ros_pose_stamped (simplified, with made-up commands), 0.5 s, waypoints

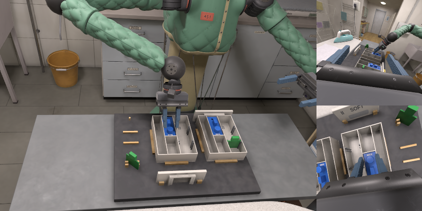R 740 -309 102, 49 0 -87, -2 -100 -1, 34. L 782 77 293, 17 -98 -7, -99 -17 1, 110. Camera 1407 -528 825, -72 17 -67, 13 98 11
right_pose: {position: {x: 0.7396, y: -0.3088, z: 0.1016}, orientation: {x: -0.967, y: 0.012, z: -0.254, w: 0.004}}
right_gripper: {position: 0.0341}
left_pose: {position: {x: 0.7815, y: 0.0766, z: 0.2933}, orientation: {x: 0.561, y: -0.470, z: 0.518, w: 0.442}}
left_gripper: {position: 0.1100}

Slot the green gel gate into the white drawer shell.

right_pose: {position: {x: 0.8229, y: -0.4173, z: 0.1157}, orientation: {x: -0.928, y: -0.266, z: -0.249, w: 0.077}}
left_pose: {position: {x: 0.7815, y: 0.0766, z: 0.2931}, orientation: {x: 0.561, y: -0.470, z: 0.519, w: 0.442}}
